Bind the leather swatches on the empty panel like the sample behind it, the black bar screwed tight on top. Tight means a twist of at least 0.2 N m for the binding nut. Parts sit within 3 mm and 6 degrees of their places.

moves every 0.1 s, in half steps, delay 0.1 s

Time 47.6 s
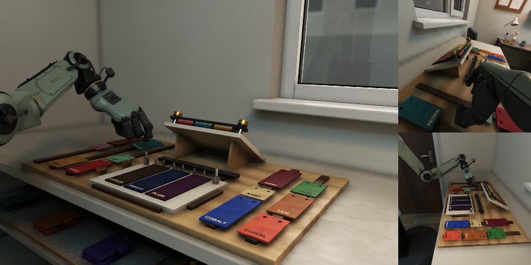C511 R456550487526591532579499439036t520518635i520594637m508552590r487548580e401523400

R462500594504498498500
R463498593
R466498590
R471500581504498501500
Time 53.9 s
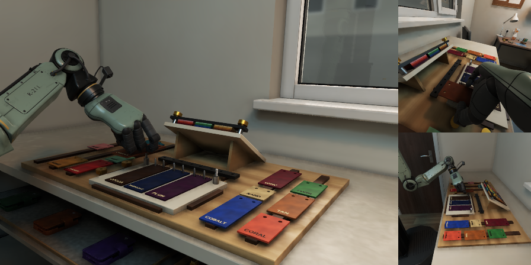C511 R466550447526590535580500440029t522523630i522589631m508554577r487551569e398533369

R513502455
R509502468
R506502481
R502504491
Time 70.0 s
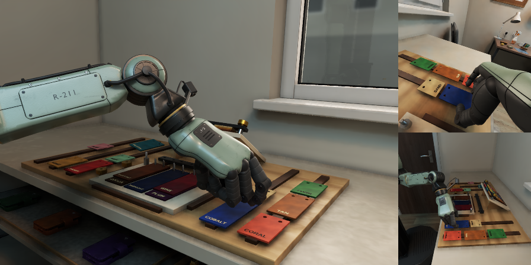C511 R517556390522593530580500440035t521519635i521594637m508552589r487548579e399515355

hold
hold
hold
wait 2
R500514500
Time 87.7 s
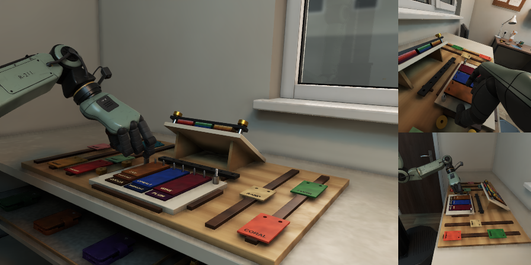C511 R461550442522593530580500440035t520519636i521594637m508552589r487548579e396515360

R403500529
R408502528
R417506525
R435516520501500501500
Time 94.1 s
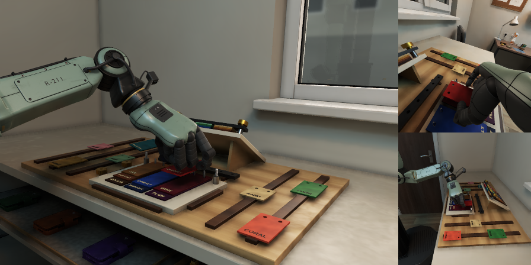C511 R496552421524593528579498439029t522523630i523589631m508553578r487550569e398515358

R500514503
R500512500
R500510500
R500510500t499503499i500495498r500501500
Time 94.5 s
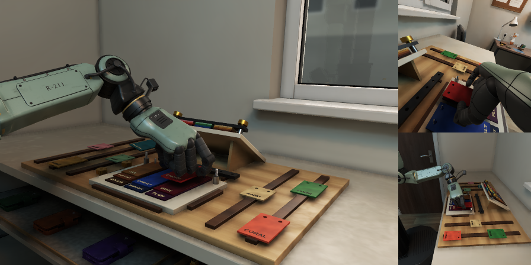C511 R496555421524593527579498439029t522523630i523589631m508553578r487550569e398515358

R500512500
R499512499
R499510499
R500506500
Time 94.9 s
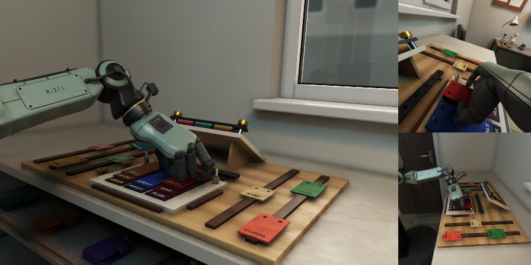C511 R496558421524593527579498439029t522523630i522589631m508553578r487551569e397515358

hold
hold
R500500500
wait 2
R500496500t500502499i501497499
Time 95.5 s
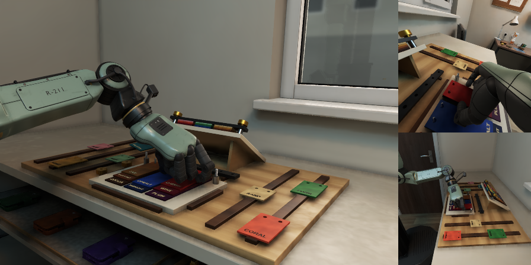C511 R496558421524593527579498439029t522523630i522589631m508553578r487551569e397515358

R500494500t501500500i500499500
Rt500499501i500501500
R500498500t498499502
Rt498498503i499502501
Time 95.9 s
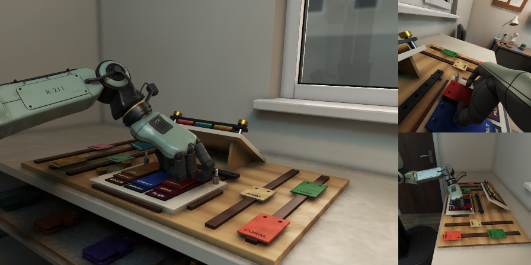C511 R496557421524593527579498439029t522523630i522589631m508553578r487551569e397515358

Rt499498503i499503504m500499505r500498504
R500498500t500499501m500500507r500498507
R500488500t498498502i499502504m500499508r500498508
R497478503t498498502m500500506r500499506
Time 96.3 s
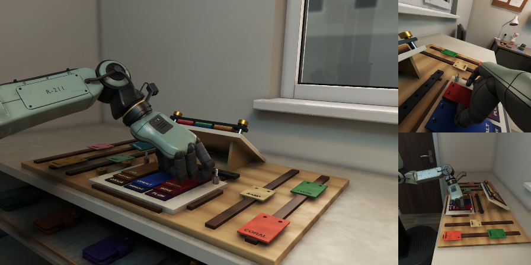C511 R496557421524593527579498439033t521521633i521593634m508553582r487549573e397515358

R491470516m500500504
R485466532t501499501i500500501m500500503r500500502
R474476554501500501500
R465490573503500503500
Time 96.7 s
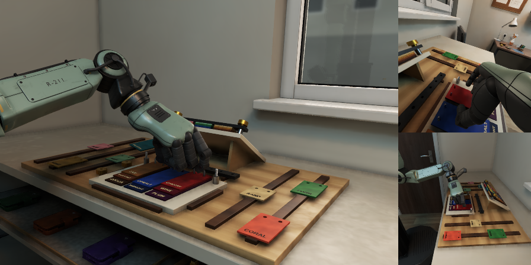C511 R494551424524593527579497439035t519519635i520594636m508553589r487548579e399515360

R459498586503500505500
R456498592505500507500
R455500593506500508500
R453500595506500508500
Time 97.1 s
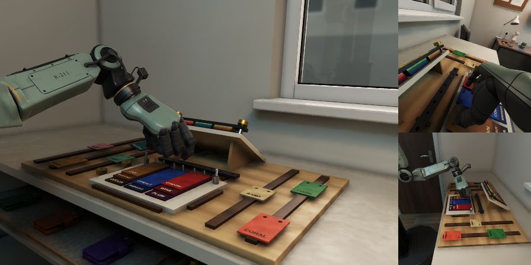C511 R485550443521593529579501439035t520518635i520594637m508552590r487549579e402514369

R455498596508500509500
R455500593508500509500
R455500593508500509500
R455500593508500509500
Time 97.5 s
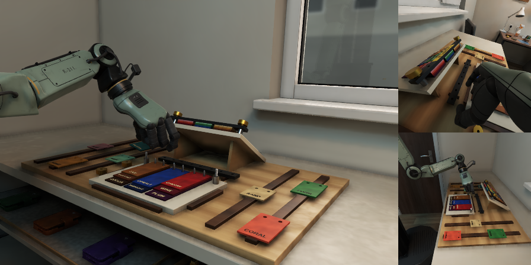C511 R474550464516593534578509438035t520518635i520594637m508552590r487549579e405510382

R455498593508498509500
R455498593506498508500
R455500593506500508500
R458500593507500507500
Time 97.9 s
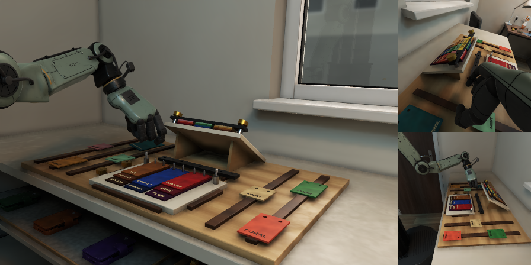C511 R464550485511592538578517439035t520518635i520594637m508552590r487549579e406504397

R467504588506500505500
R482510580504500504500
R504518565
R521522545
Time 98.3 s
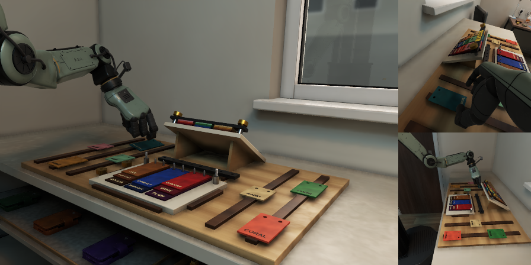C511 R457551505508591542576522439035t520518635i520594637m508552590r487549579e407495413

R522522527
R515520513
R509514505
R503508500
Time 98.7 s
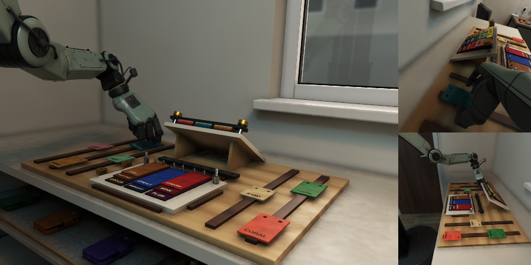C511 R460556512507590542576522440035t520518635i520594637m508552590r487549579e410487421

hold
hold
hold
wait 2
R500492500t499497505i499503505
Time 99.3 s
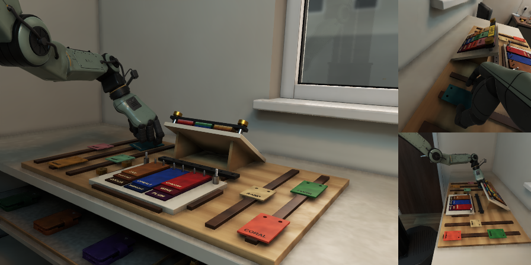C511 R461557512507590542577522440035t520518635i520594637m508552590r487549579e410487421

R500484500t500494510i499507511
R500474500t500494511i500505511
R500468500t499491508i500508507
R500470500t500491504i500510503
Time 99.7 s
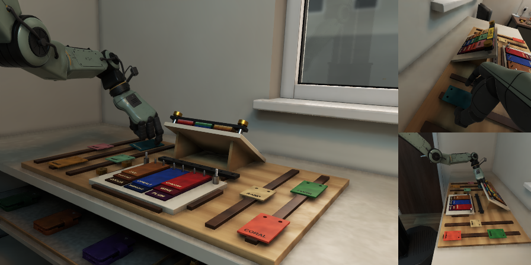C511 R461554512507590542577522440045t520512645i519601647m508552590r487549579e410488421

R500480500t502491501i500510501
R500488500t503493500
Rt500496500
R500498500
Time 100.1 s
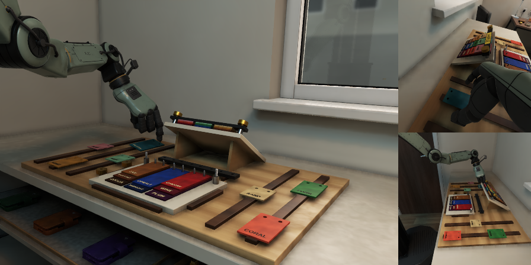C511 R461549512507590542577522440060t521502649i520611650m508552590r487549579e410488420

hold
Rt499500500
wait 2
R497502503496498502500
R493504505493498502500
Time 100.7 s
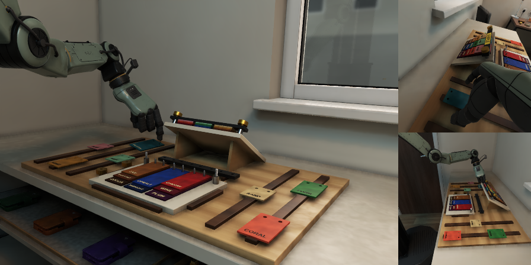C511 R461549512507591542577522440062t520500649i520611650m508552590r487549579e410488420

R491506508490498502500
R491508510486496504500
R491510510483494507500
R492514509482494505500
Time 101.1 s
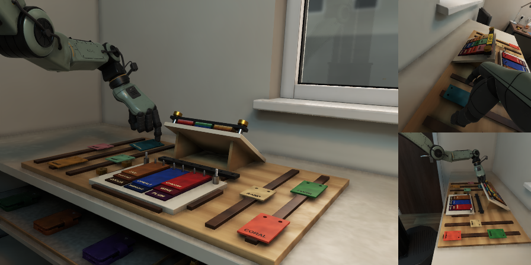C511 R458550514503594534578519440062t519500649i520611650m508552590r487549579e410483426

R493518507486496504500
R496518504493498502500
R499518501
R500516500
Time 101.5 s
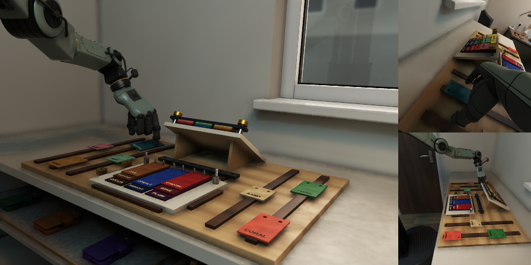C511 R457555515500597526579515441062t519500649i520611650m508552590r487549579e411472434

R501510499
R501506499
R500504500
hold
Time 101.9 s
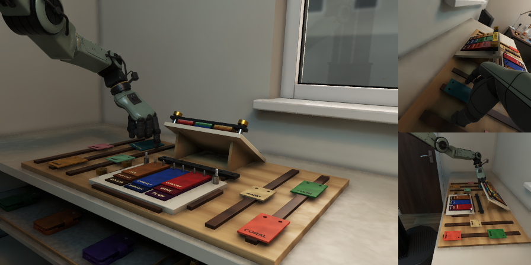C511 R457557515500597526579516441062t519500649i520611650m508552590r487549579e412470435

R496500502
R493500505
R492500506
R491500508
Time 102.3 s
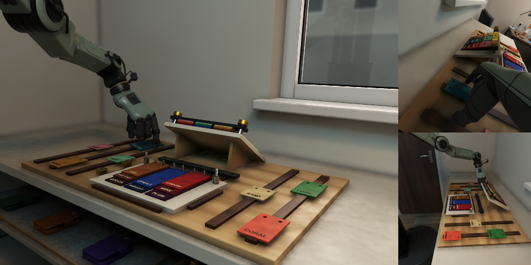C511 R456557515500597526579515441063t519500649i520612650m508552590r487549579e412469436

R491500508e500464521
R491500508e500452527
R489500506e500460524
R489498504e498474517
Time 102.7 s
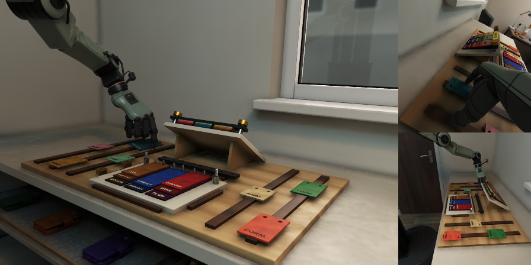C511 R454557517501597526579515441063t519500649i520613650m508552590r487549579e411462441

R492498503e499486507
Ri499498500
R501500499e501508499
R504500498e502522489
